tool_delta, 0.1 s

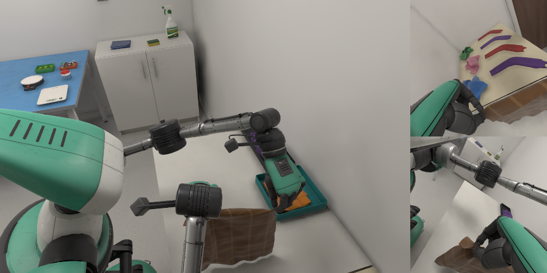R -51 535 363, 0 100 -1, -7 1 100, 0, tips 15 44 123, 17 54 124, 7 45 63, -10 43 56, -22 41 51. L 150 560 408, 0 100 0, -40 0 92, 0, tips 15 -41 123, 16 -56 124, 7 -45 63, -10 -43 56, -22 -42 51. Base. Camera 802, -3 63 78, 100 5 0

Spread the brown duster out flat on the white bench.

R504518515504499497500t504521490i503477488m500500500r500500500l500500500 L496517511503501503500t503477489i505523489m500500500r499500500l500500500 B500500500
